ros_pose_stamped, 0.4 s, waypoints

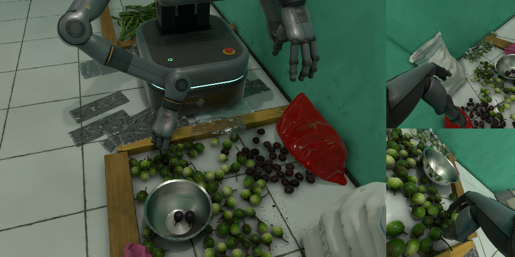R 422 -207 89, -6 -14 -99, 82 -56 3, 21, tips 17 20 123, 26 72 125, 6 43 74, -13 41 67. L 548 103 449, 0 0 -100, -100 0 0, 96, tips 17 13 122, 29 -106 123, 6 -107 125, -18 -107 121. Camera 1137 -322 883, -68 21 -70, 28 96 1
right_pose: {position: {x: 0.4220, y: -0.2070, z: 0.0892}, orientation: {x: 0.883, y: 0.464, z: -0.058, w: 0.049}}
right_gripper: {position: 0.0213}
right_thumb: {thumb_x: 0.0167, thumb_y: 0.0200, thumb_z: 0.1232}
right_index: {index_x: 0.0258, index_y: 0.0723, index_z: 0.1247}
right_middle: {middle_x: 0.0056, middle_y: 0.0435, middle_z: 0.0743}
right_ring: {ring_x: -0.0131, ring_y: 0.0405, ring_z: 0.0666}
left_pose: {position: {x: 0.5481, y: 0.1033, z: 0.4492}, orientation: {x: -0.707, y: 0.707, z: 0.000, w: 0.000}}
left_gripper: {position: 0.0960}
left_thumb: {thumb_x: 0.0169, thumb_y: 0.0126, thumb_z: 0.1220}
left_index: {index_x: 0.0291, index_y: -0.1060, index_z: 0.1235}
left_middle: {middle_x: 0.0056, middle_y: -0.1069, middle_z: 0.1246}
left_ring: {ring_x: -0.0180, ring_y: -0.1070, ring_z: 0.1210}

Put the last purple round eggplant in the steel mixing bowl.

right_pose: {position: {x: 0.4263, y: -0.2096, z: 0.0787}, orientation: {x: 0.893, y: 0.443, z: -0.042, w: 0.072}}
right_gripper: {position: 0.0078}
right_thumb: {thumb_x: 0.0167, thumb_y: 0.0310, thumb_z: 0.1232}
right_index: {index_x: 0.0248, index_y: 0.0613, index_z: 0.1247}
right_middle: {middle_x: 0.0056, middle_y: 0.0435, middle_z: 0.0745}
right_ring: {ring_x: -0.0132, ring_y: 0.0405, ring_z: 0.0667}
left_pose: {position: {x: 0.5479, y: 0.1031, z: 0.4496}, orientation: {x: -0.707, y: 0.707, z: 0.000, w: 0.000}}
